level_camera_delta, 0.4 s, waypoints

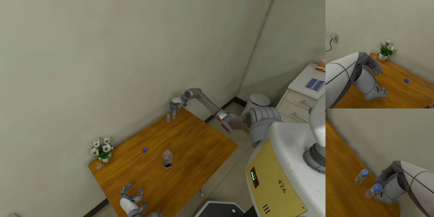R 97 924 983, 0 100 0, -88 0 47, 15, tips 16 32 134, 26 66 136, 7 62 135, -11 45 63. L -146 894 358, 23 52 82, 96 0 -27, 46, tips 14 -20 134, 25 -81 135, 7 -82 135, -11 -44 71. Camera 1017, 0 67 74, 100 0 0

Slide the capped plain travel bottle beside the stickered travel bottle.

R485510490500500500485t501513497i499492498m500495498r500501498 L500500500500500500501t500500500i500500500m500499501r500501500
